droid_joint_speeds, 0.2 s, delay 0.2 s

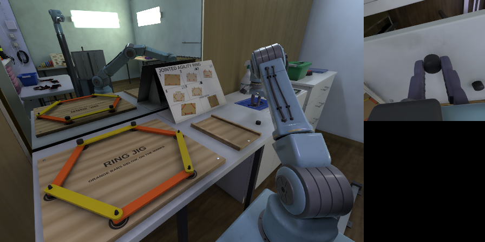R joints 38 49 -25 64 -4 84 4, 476 -488 50, 0 0 -100, -100 0 0, 22. Torso joints 413. Base. Camera 25 400 399, 70 -56 -44, -63 -77 -3

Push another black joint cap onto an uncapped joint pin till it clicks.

[-0.38, -0.56, -0.09, 0.74, -0.05, -0.22, 0.23, 1.00, 0.000, 0.000, 0.000, 0.00]
